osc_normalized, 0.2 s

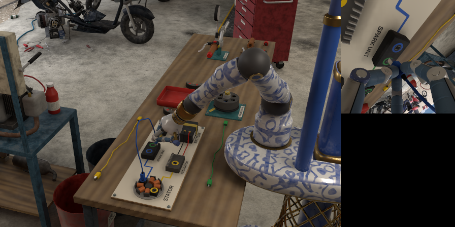R 496 95 945, 60 -11 -80, 80 6 59, 8, tips 0 -7 142, 13 5 145, -13 5 145. Base. Camera 69 1357 1857, 24 -82 -51, -96 -29 0

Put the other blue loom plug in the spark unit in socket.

[0.084, 0.030, -0.059, 0.130, -0.023, 0.016, 0.89, 0.000, 0.000, 0.000, 0.000, 0.000, 0.000, 0.006, 0.000, 0.000, 0.000, 0.000, 0.000]
